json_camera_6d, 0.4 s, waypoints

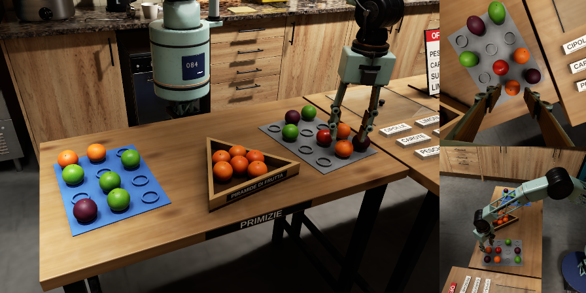R 380 -44 1026, -3 85 53, 99 8 -9, 67. Base. Camera 591, 2 -85 -53
{"arm": {"position": [0.380, -0.044, 1.026], "rotation": [0.116, -0.525, 0.843, 0.993, 0.083, -0.085], "gripper": 0.067}, "base": [0.000, 0.000, 0.000]}

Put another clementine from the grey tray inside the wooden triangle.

{"arm": {"position": [0.379, -0.011, 1.046], "rotation": [0.117, -0.527, 0.842, 0.993, 0.076, -0.090], "gripper": 0.067}, "base": [0.000, 0.000, 0.000]}
